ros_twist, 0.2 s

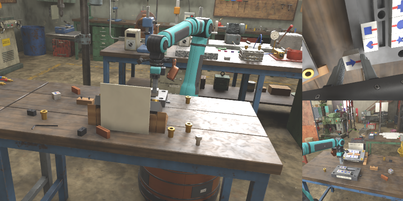R 462 -74 95, 0 1 -100, -97 -24 -1, 35. Base. Camera 1651 324 524, -88 -31 -36, -35 94 5

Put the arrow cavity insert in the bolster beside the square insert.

twist: {linear: {x: -0.057, y: -0.187, z: 0.023}, angular: {x: 0.01, y: 0.00, z: -0.09}}
gripper: {position: 0.025}
cmd_vel: {linear: {x: 0.000, y: 0.000}, angular: {z: 0.00}}
